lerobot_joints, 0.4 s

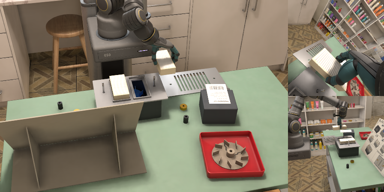R joints -39 24 -43 101 56 74 -114, 450 131 960, 0 0 -100, 0 100 0, 51, tips 12 10 104, 20 74 106, 5 74 105. Torso joints 513. Base. Camera 1562 -182 1748, -75 16 -64, 21 98 0
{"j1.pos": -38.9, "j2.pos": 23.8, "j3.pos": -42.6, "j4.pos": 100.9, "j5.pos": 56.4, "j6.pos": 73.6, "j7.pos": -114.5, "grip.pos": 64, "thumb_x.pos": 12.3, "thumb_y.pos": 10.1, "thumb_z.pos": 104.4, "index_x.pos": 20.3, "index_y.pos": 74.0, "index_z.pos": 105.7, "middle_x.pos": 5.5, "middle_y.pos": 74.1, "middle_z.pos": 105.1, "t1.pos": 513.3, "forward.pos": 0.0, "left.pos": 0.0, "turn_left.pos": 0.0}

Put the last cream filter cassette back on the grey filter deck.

{"j1.pos": -23.7, "j2.pos": 35.0, "j3.pos": -43.5, "j4.pos": 93.2, "j5.pos": 59.4, "j6.pos": 82.9, "j7.pos": -126.5, "grip.pos": 45, "thumb_x.pos": 12.8, "thumb_y.pos": 23.4, "thumb_z.pos": 102.6, "index_x.pos": 19.9, "index_y.pos": 67.3, "index_z.pos": 105.8, "middle_x.pos": 5.3, "middle_y.pos": 67.0, "middle_z.pos": 104.1, "t1.pos": 512.8, "forward.pos": -0.1, "left.pos": -0.1, "turn_left.pos": 0.0}
